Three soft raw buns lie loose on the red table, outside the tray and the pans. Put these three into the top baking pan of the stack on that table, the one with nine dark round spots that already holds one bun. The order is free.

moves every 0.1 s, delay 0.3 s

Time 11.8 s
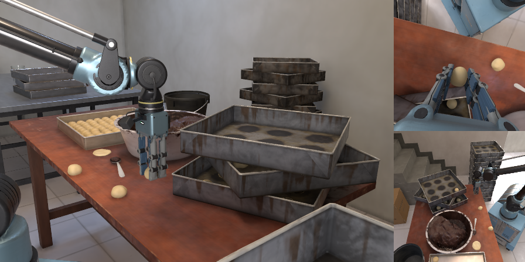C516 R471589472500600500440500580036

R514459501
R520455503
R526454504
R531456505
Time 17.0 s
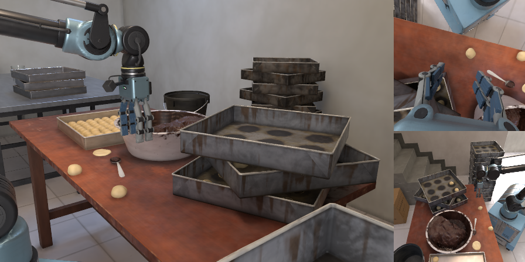C516 R458570494501600500440501580078

R484534500
R491526500
R497514499
hold
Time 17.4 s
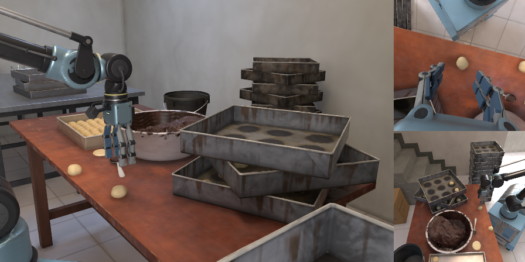C516 R444590495501600500440500580078

R500499498
R500499499
R500501499
R500508500
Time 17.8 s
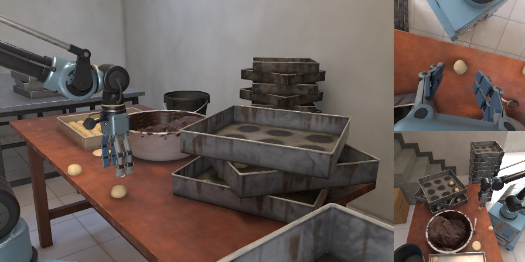C516 R443595496500600500440500580079

R500517500
R500524501
R500528500
R500526500
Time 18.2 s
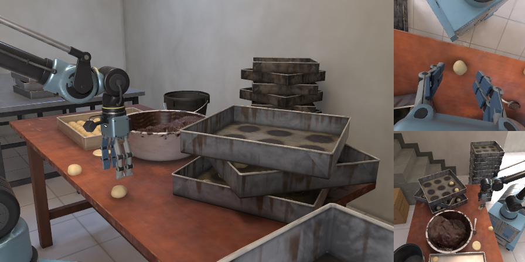C516 R443598496500600500440500580078

R499522499
R500516499
R500510498
R500504499
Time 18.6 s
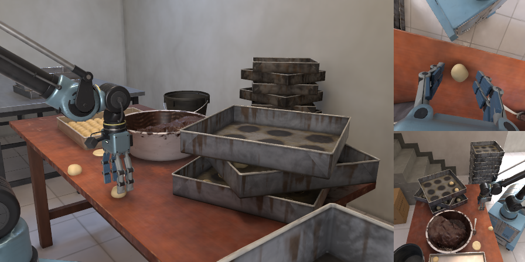C516 R443610496500600500440500580079

hold
R500499499
R500499499500500500460
R500499499500500500460
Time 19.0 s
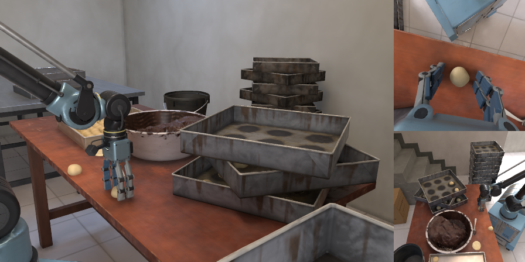C516 R442614496500600500440500580079

R500499498500500500460
hold
R500499499500500500496
hold
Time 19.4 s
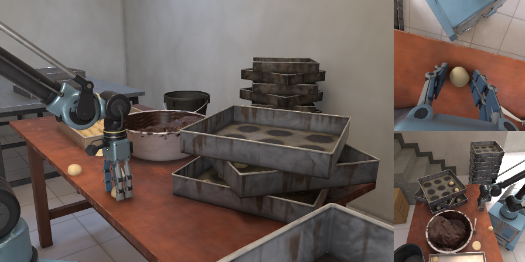C516 R442614496500600500440500580052

R500498499
R501492499
R501485499
R501476499
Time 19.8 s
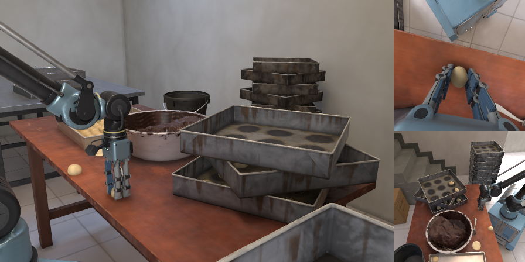C516 R442614496500600500440500580037

R502469499
R504463500
R506461501
R507465501
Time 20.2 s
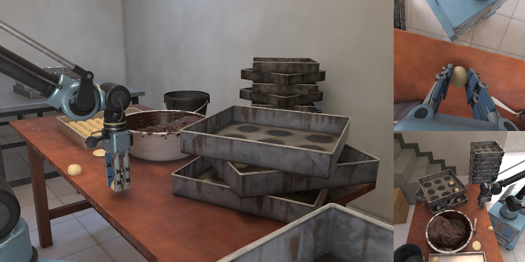C516 R443607497500600500440500580037

R507472501
R505484500
hold
hold
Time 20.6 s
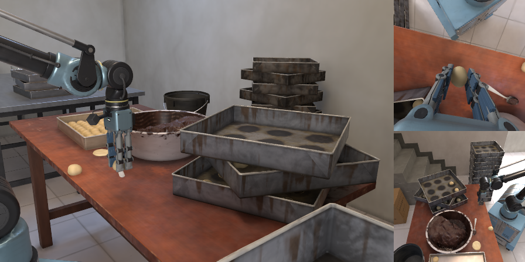C516 R445593497500600500440500580037

hold
R506486501
R513472503
R521462506
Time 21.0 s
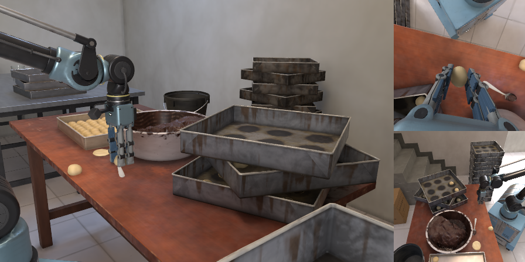C516 R446589497500600500440500580037

R527459509
R534461511
R539465512
R542469513
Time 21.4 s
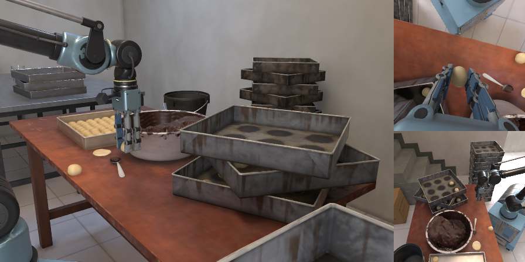C516 R452577500500600500440500580037

R544472514
R546477515
R548481515
R549484516
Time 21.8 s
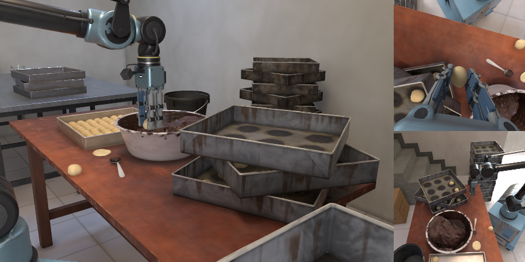C516 R469563506500600500440500580037

R550487516
R550491516
R550495516
R550500517
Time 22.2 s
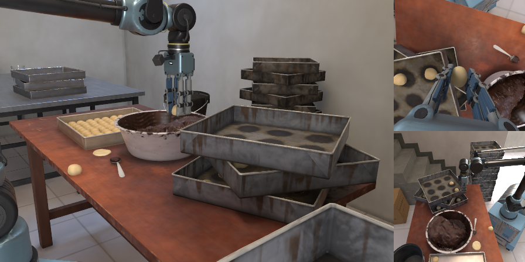C516 R490555513499600500440500580037

R550506517
R547515515
R542524513
R532532510
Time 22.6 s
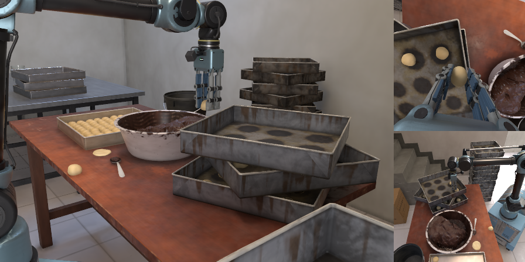C516 R512554520499600500440500580037

R522537506
R512534503
R505528501
R501520500
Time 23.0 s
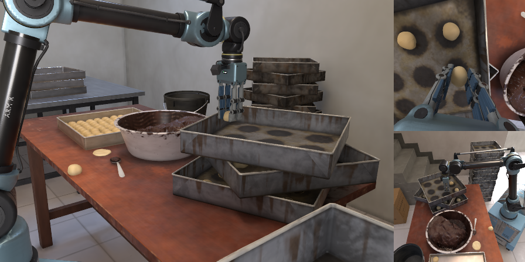C516 R528566526500600500440500580037

R500514499
R500507499
hold
hold
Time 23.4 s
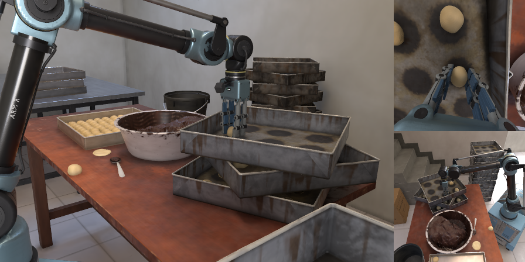C516 R530577527500600500440500580037

R500499499500500500525
hold
hold
hold
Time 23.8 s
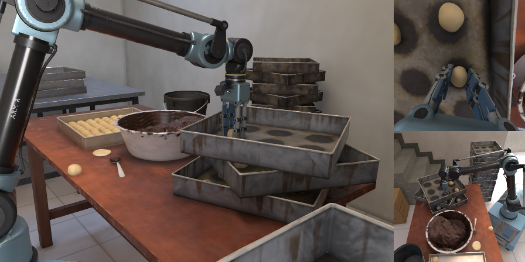C516 R530579527500600500440500580037

R500497498
R500486498
R499473499
R494460500
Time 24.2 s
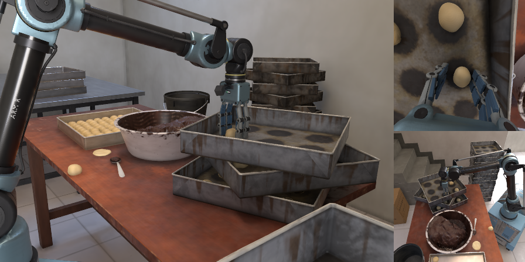C516 R530579527500600500440500580062

R487454500
R473459500
R460470502500500500516
R450482503500501500500
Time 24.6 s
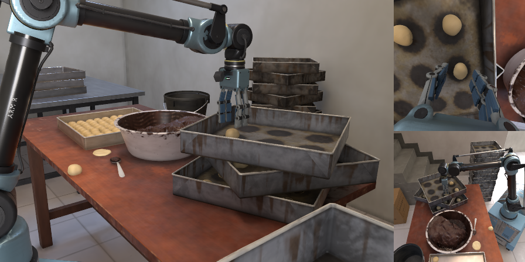C516 R529566527500600500440500580062

R447492503
R446498503501502500500
R445501503501503501500
R445504503500503501500
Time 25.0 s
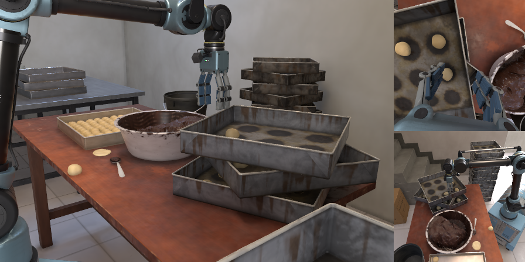C516 R511555528500600499440501580078

R446505503500503501500
R446506503500503501500
R446507503501503501500
R446509504501503501500
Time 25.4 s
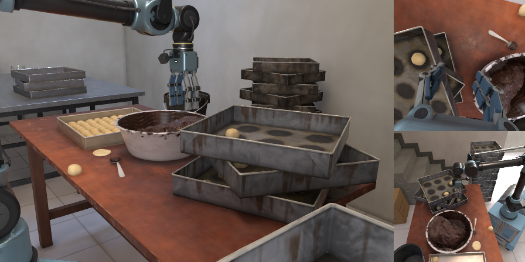C516 R488556530501600500444501583078

R446509503500504501500
R446510503500504501500
R446511503501504501500
R446512504501504501500
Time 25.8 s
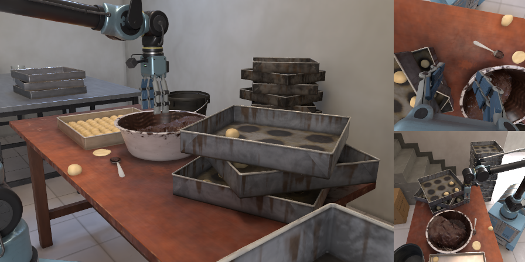C516 R464560532501600500448501585078

R447512504500503501500
R447514503500503501500
R448515503501504501500
R448517503501504501500
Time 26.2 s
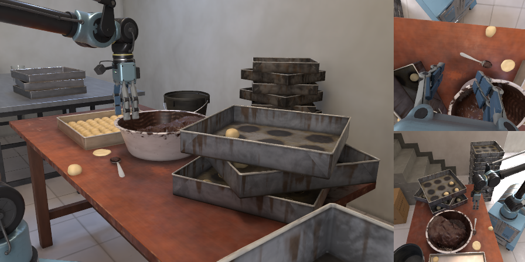C516 R441565534501600500453501588078

R449520504501503502500
R451523504501503502500
R454527503500503501500
R460533502500502501500
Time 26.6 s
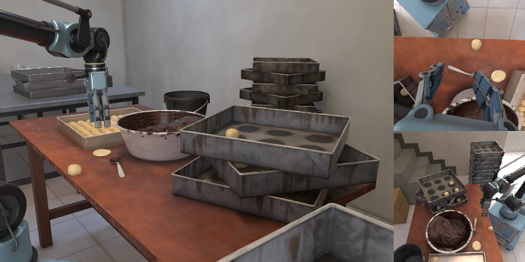C516 R419572536502600500458501591078

R468536502501502502500
R480533501501502502500
R490527500
R496515499
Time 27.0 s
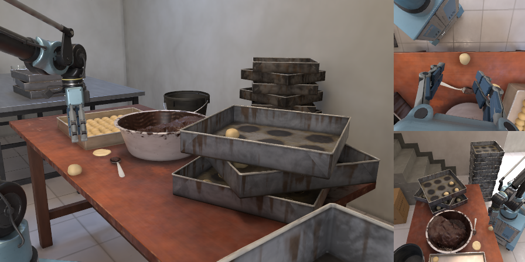C516 R401586538501600499461501592078

R499504499
hold
hold
hold
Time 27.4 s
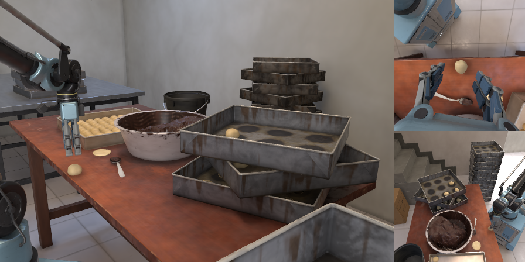C516 R397595538500600500462500593078

hold
R500498500
hold
hold
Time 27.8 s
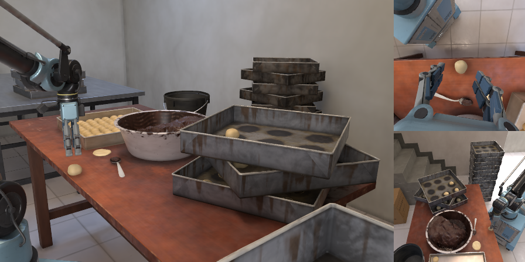C516 R397595538500600500462500593078

R499499499
hold
R500500499
R500507500500495500500
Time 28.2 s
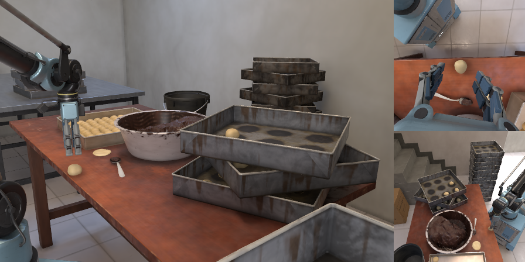C516 R397595538500600500462500593078

R499516501500490500500
R498523501500489500500
R498526501500490500500
R499525500500494500500
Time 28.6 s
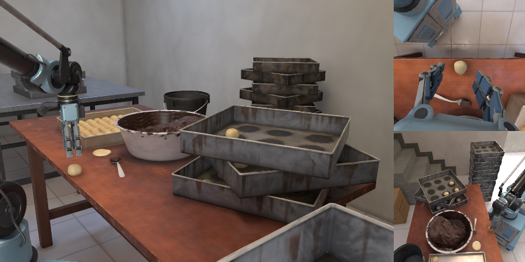C516 R396598539500600500458500591078

R500523500
R500518499
R500512499
R500505499
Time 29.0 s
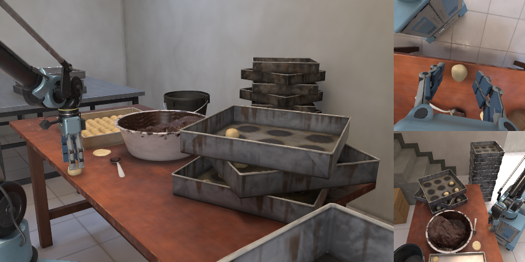C516 R396609539500600500447500585078

hold
hold
R500499499500500500460
R500499499500500500460
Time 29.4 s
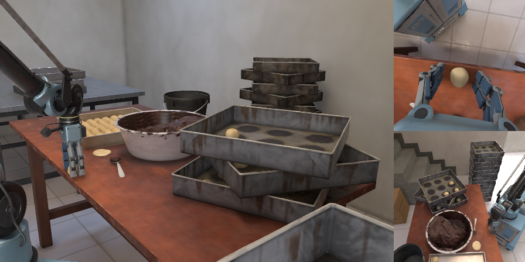C516 R396614539500600500447500585078

R500498499500500500460
hold
R500499499500500500497
hold
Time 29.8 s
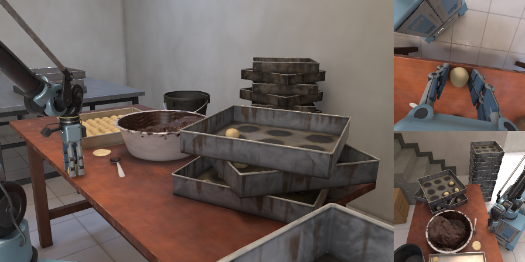C516 R396615539500600500447500585056

R500497499
R500492499
R500485499
R500476499
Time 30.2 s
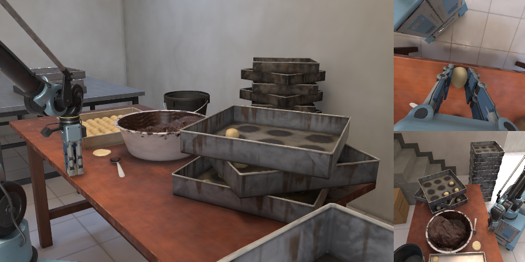C516 R396614539500600500447500585034

R501469499
R503462499
R504459500
R505464500
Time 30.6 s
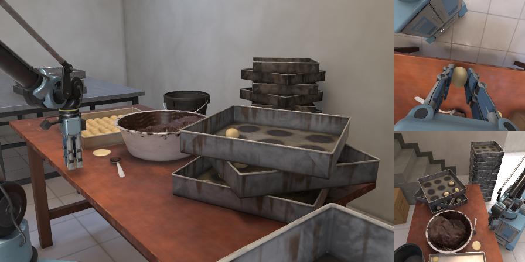C516 R396607539500600500447500585033

R506472500
R504484499
hold
hold
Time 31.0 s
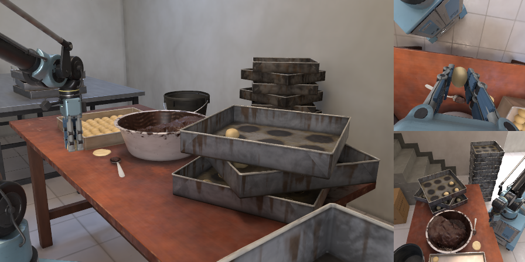C516 R398591540500600500447500585033

hold
R507485500
R516472501
R528466502
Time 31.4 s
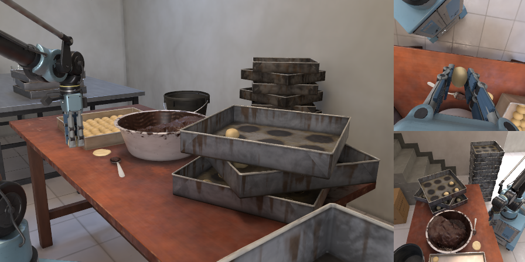C516 R399589539500600500447500585033

R539467503
R547471504
R551476504
R554480504
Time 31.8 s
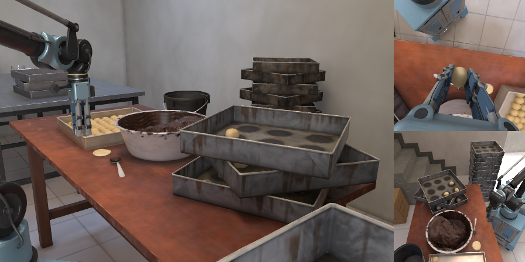C516 R407578540499600500447500585033

R555483504
R555485504
R555485504
R555485504
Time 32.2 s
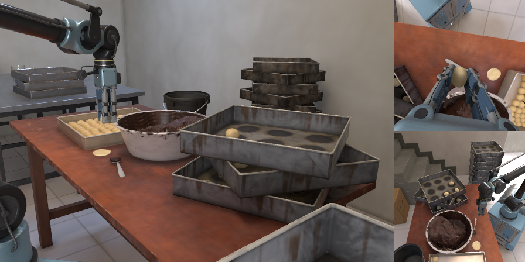C516 R429568543499600500447499585033

R555486504
R556486505
R556486505
R555487504
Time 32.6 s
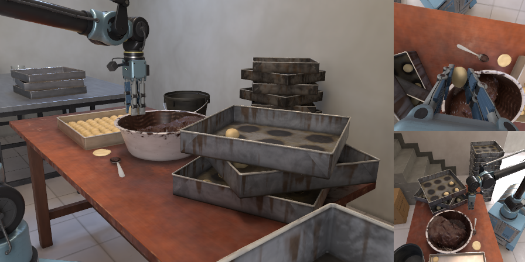C516 R453562545499600500448500585033

R555487504
R556488505
R557489505
R556490504
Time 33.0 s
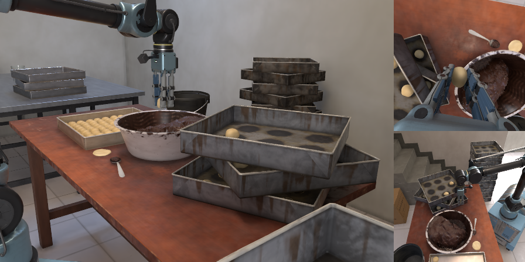C516 R476557547499600500447500585033

R556491504
R557494504
R557497505
R556502505
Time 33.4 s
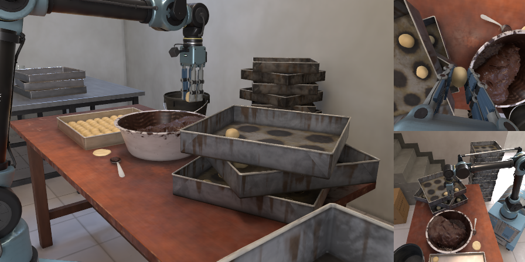C516 R500552549499600500447500585033

R556507505
R553517505
R548526504
R536535503
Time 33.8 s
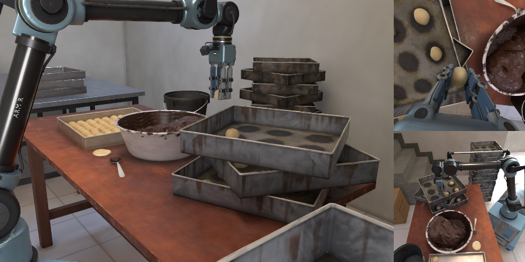C516 R524552551499600500448500585033

R524539501
R513537500
R506531500
R501523499
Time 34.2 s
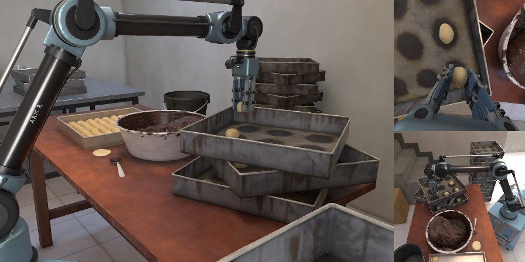C516 R542565553499600500448500585033

R500515499
R500506499
hold
R499499499
